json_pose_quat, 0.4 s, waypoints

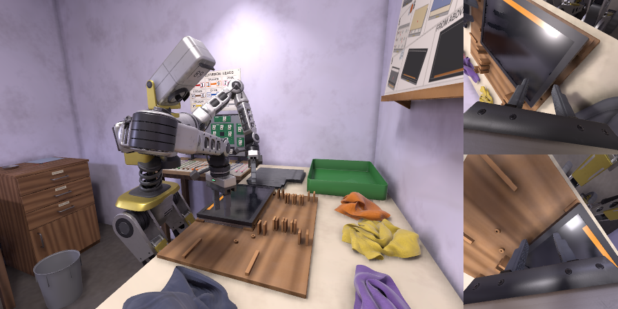R 308 -141 74, 0 0 -100, -80 59 0, 50. L 350 201 76, 14 -57 -81, -19 79 -59, 46. Base. Camera 551 -804 401, -28 94 -20, 96 28 -4
{"right": {"position": [0.308, -0.141, 0.074], "rotation": [0.001, -0.451, 0.893, -0.001], "gripper": 0.050}, "left": {"position": [0.350, 0.201, 0.076], "rotation": [0.036, -0.111, 0.945, -0.306], "gripper": 0.046}, "base": [0.000, 0.000, 0.000]}

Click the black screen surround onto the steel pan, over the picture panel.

{"right": {"position": [0.296, -0.195, 0.123]}, "left": {"position": [0.356, 0.240, 0.127], "gripper": 0.050}}
